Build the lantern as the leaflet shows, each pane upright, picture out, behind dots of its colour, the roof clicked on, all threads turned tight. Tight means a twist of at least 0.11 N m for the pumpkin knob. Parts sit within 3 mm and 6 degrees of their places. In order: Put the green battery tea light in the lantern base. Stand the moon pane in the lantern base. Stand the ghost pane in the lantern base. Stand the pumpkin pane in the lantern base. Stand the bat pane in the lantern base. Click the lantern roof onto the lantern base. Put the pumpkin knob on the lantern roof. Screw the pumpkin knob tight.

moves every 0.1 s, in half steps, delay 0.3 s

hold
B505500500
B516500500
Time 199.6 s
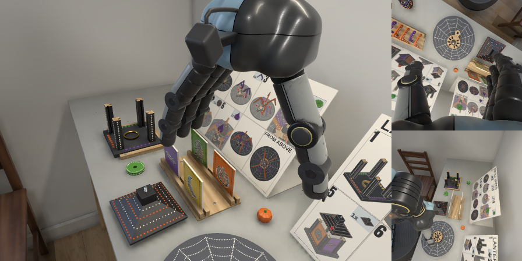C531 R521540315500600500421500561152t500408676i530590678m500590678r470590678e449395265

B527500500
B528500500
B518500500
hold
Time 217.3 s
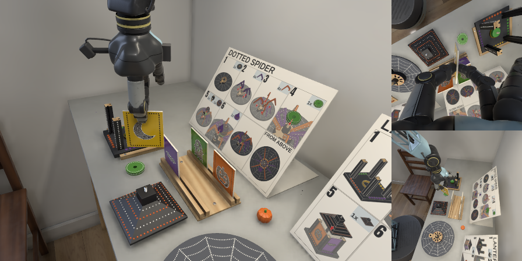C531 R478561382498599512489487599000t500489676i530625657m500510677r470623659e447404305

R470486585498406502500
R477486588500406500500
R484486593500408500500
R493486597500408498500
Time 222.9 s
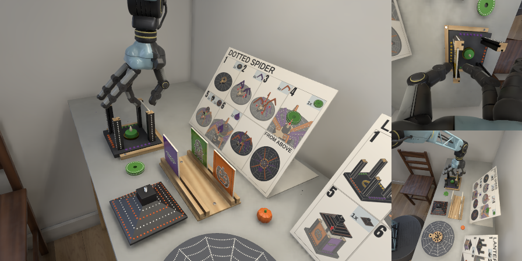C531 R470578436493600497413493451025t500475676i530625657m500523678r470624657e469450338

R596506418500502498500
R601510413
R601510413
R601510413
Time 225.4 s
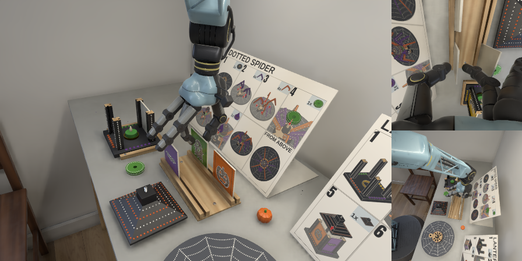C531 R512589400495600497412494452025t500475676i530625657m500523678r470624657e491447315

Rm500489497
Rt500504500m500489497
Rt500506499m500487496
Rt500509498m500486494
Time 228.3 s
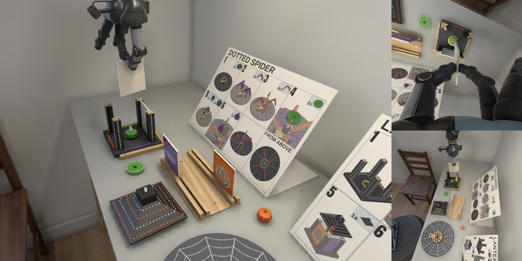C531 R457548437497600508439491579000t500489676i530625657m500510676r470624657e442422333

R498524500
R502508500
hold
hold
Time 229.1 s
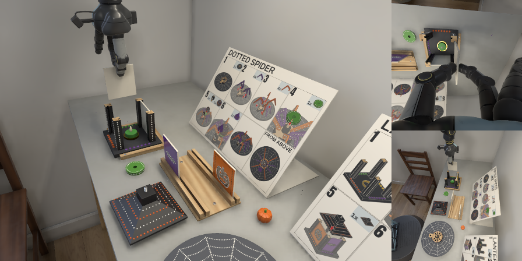C531 R451557441498600510451491587000t500489676i530625657m500510676r470624657e439425338

hold
R498504498
R498508498
R498510498
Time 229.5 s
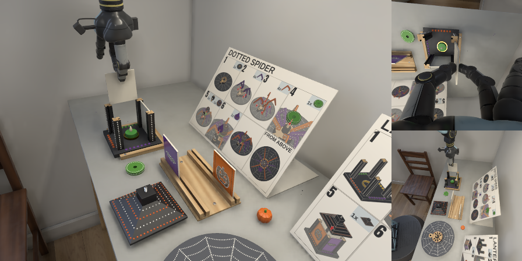C531 R451561441498600509451491587000t500489676i530625657m500510676r470624657e439427339

hold
hold
hold
R504520501498500502500
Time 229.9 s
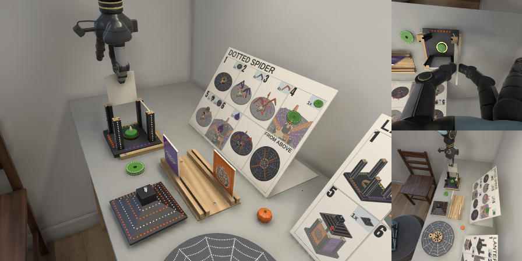C531 R451562441498600509451491587000t500489676i530625657m500510676r470624657e439428340

R507544503497500507500
R507570503
R502580502498500502500
R498580498
R498572500
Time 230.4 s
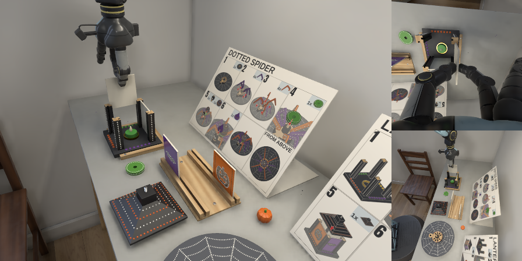C531 R452566441497600508452491587000t500489676i530625657m500510676r470624657e441431341

R502550500
R500530498
hold
R500504498
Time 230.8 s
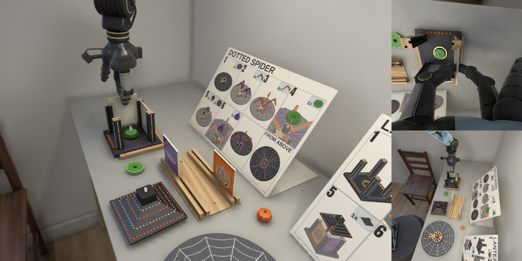C531 R452582441495600507452491587000t500489676i530625657m500510676r470624657e444440347

hold
hold
Rt500500499m500495498
R500500500m500498500
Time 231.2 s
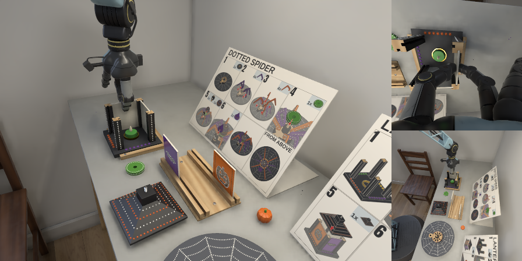C531 R452586441496600508452491587000t500489676i530625657m500510676r470624657e444442348

Rt500500499m500499500
Rt500501500m500501500
Rt500501500
Rt500499500m500501499
Rt500497500m500503500
Rt500490500m500508500
Rt500488500m500512501
R500492500m500509501
R500482500t500495500m500504501
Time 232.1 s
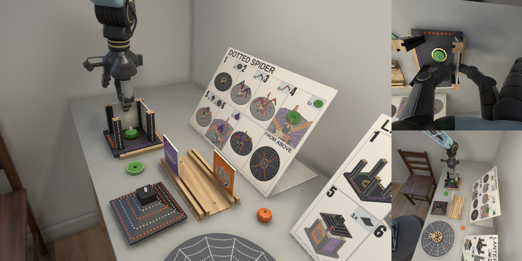C531 R452586441496600508452491587004t500486676i530625657m500513677r470624657e444442348

R504464497500502500500m500500501
R511444492500506502500
R528438476500516502500m500499500
R553450451500532502500
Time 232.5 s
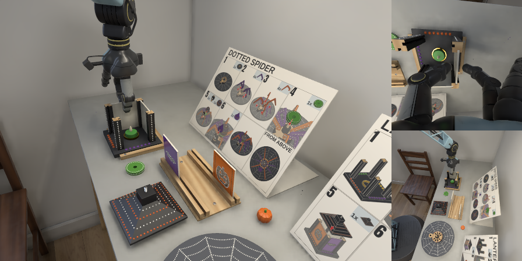C531 R452584441496600508452491587025t500476676i530625657m500523678r470624657e444441348

R576472430502546500500
R590490417502554500500
R595500412502558500500
R597504412500560502500
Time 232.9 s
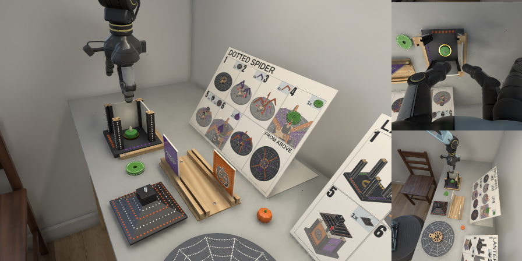C531 R457574436496600509462490592024t500475676i530625657m500523678r470624657e444433341

R597504412502558502500
R597504412502558500500
R597504412502558498500
R597504412502558498500
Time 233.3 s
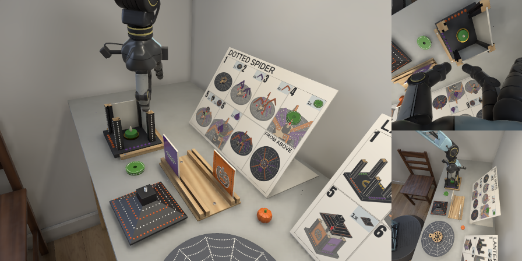C531 R476573419500599512501488599024t500475676i530625657m500523678r470624657e448424333

R597504412500558498500
R597504412500558498500
R595504414502558498500
R595506412502558498500
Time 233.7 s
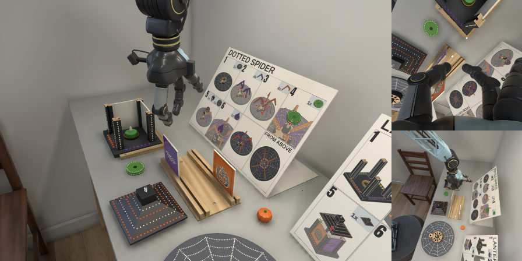C531 R498574399506599513546486588024t500475676i530625657m500523678r470624657e452420325

R586514420502552498500
R571526437500542498500
R547538458500528498500
R520546480500514498500
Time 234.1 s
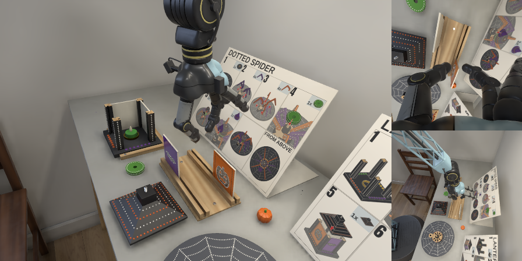C531 R515575383510599511574485565024t500475676i530625657m500523678r470624657e455419322

R505546493
R500542500
R500530502
R500514500
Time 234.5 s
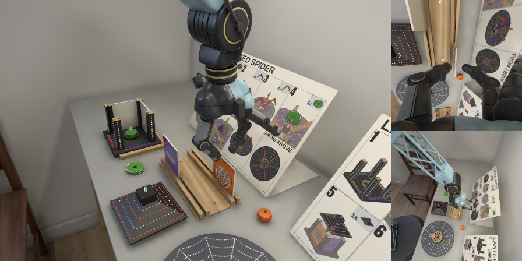C531 R526582373513599508587485547024t500475676i530625657m500523678r470624657e460423323

hold
hold
R500500500
Rt500511500m500492501
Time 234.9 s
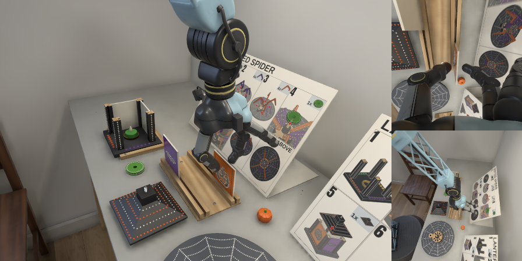C531 R526588373513599508587484547024t500475676i530625657m500523678r470624657e462427326

Rt500514499m500487497
Rm500486497
Rm500487496
Rt500504499m500491497
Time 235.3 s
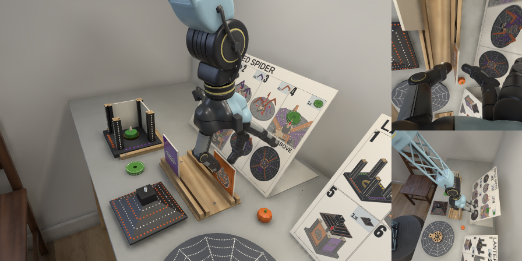C531 R526588373514599508587484547017t500479676i530625657m500519679r470624657e462427326

Rt500506498m500486494
Rt500508497m500484492
Rt500511496
Rt500513495m500484492
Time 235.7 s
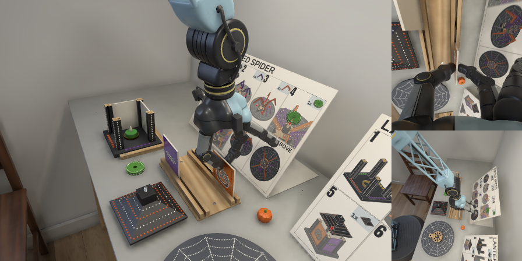C531 R526588373514599508587484547000t500487676i530625657m500510676r470624657e462427326

Rt500515494
Rt500517492
hold
hold
R500486500
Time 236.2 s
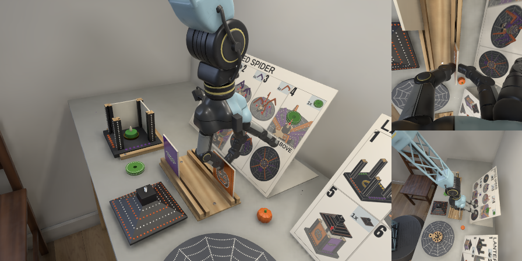C531 R526588373514599508587484547000t500488676i530625657m500509676r470624657e462427326

R500470500
R500450500
R498434500
R487410509
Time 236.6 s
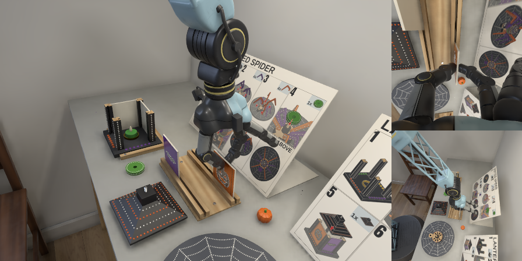C531 R526588373514599508587484548000t500489675i530625657m500510676r470624657e461427326

R473396518
R447406533498500502500
R427430545
R406460559
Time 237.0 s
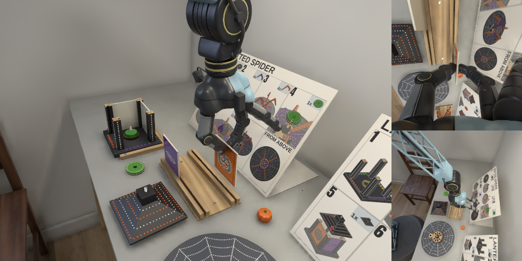C531 R525575374514599509587484547000t500489675i530625657m500510676r470624657e456419321

R391478566498500502500
R386486572499500504500
R388486571
R388488571499498504500
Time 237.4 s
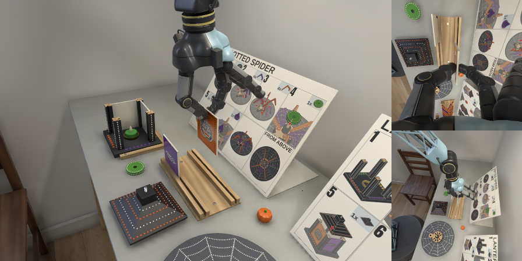C531 R509559384513599508587485547000t500489675i530625657m500510676r470624657e439410321

R385488570
R385488570499500504500
R387488569501500504500
R388488571501500504500
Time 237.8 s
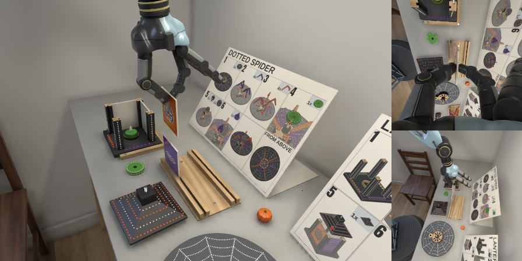C531 R488556397511599508587487547000t500489675i530625657m500510676r470624657e429409324

R389490569501500504500
R400494563
R416504551501498504500
R444516536
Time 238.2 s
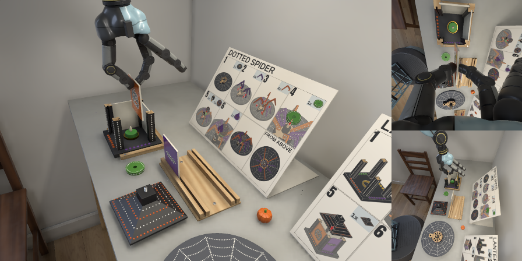C531 R465554411509599508587489547000t500489675i530625657m500510676r470624657e418410329

R469524518
R487516509
hold
hold
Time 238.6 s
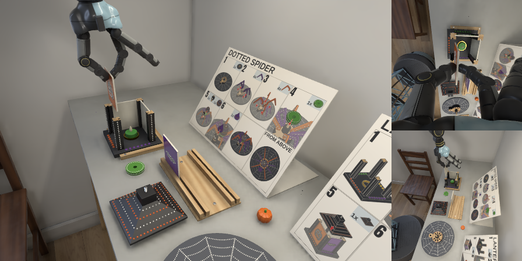C531 R448555422507600507587491548000t500489675i530625657m500510676r470624657e410413333

hold
hold
R500510498
R498518498
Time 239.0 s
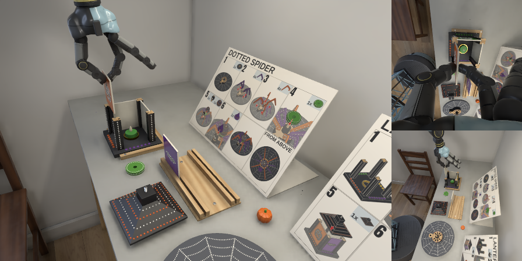C531 R446557423506599508587491548000t500489675i530625657m500510676r470624657e410414335

R498518498
R500510500
R502506498
R503506495
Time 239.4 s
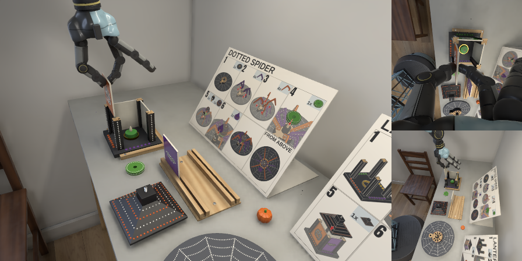C531 R446559423506600508587491548000t500489675i530625657m500510676r470624657e410415335

R502508498
R500508498
hold
hold
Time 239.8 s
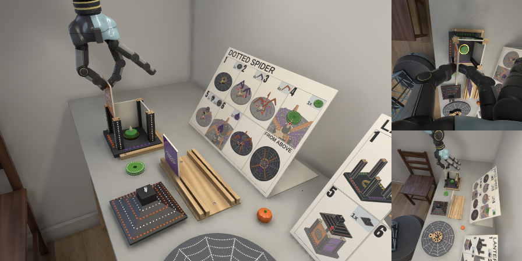C531 R446561423506600508587491548000t500489675i530625657m500510676r470624657e410416336

R502500500
hold
hold
R498520502496500499500
R497542505493500497500
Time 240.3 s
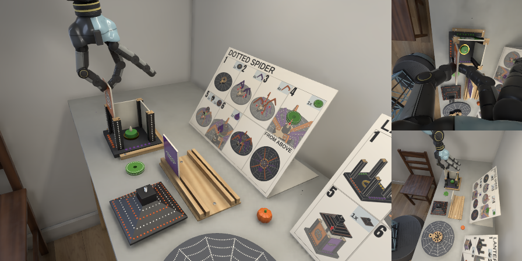C531 R446562422506599508587491548000t500489675i530625657m500510676r470624657e410416337

R497568507
R499578504498500498500
R500580498
R500572498
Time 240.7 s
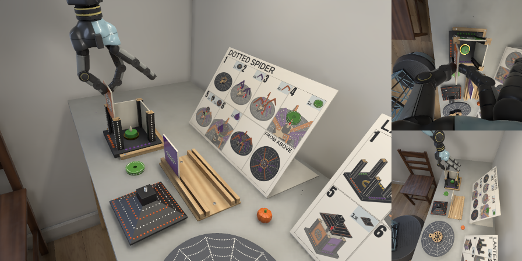C531 R446566423507600505587491548000t500489675i530625657m500510676r470624657e410420340

R500552498
R500530500
R500512500
hold
